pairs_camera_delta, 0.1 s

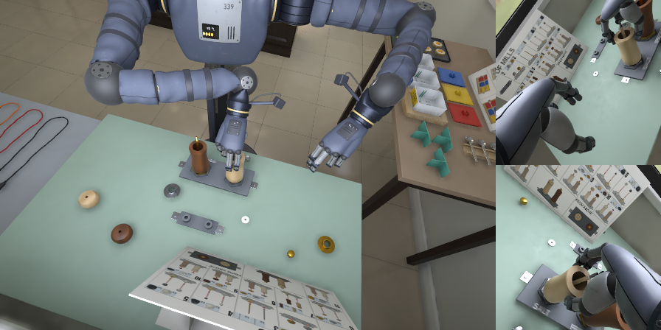R -36 -18 711, -9 55 83, -21 80 -56, 46, tips 15 16 124, 24 76 125, 6 76 125, -10 43 56, -22 41 51. L 206 -17 658, -8 55 83, 76 -50 41, 66, tips 15 -6 124, 24 -87 125, 7 -87 126, -10 -40 66, -21 -39 60. Base. Camera 711, 9 -55 -83

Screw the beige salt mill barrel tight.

R: position x=+0 y=+0 z=-1 rotation rx=+0.1 ry=-0.3 rz=-0.5 grip=+3 thumb thumb_x=+0 thumb_y=-2 thumb_z=+0 index index_x=+0 index_y=+3 index_z=+0 middle middle_x=+0 middle_y=+2 middle_z=+0 ring ring_x=+0 ring_y=+0 ring_z=+0 little little_x=+0 little_y=+0 little_z=+0 | L: position x=+0 y=+0 z=+0 grip=+1 thumb thumb_x=+1 thumb_y=+0 thumb_z=+0 index index_x=+0 index_y=-1 index_z=+0 middle middle_x=+0 middle_y=+0 middle_z=+0 ring ring_x=+0 ring_y=+0 ring_z=+0 little little_x=+0 little_y=+0 little_z=+0 | base forward=+0 left=+0 turn_left=+0.0
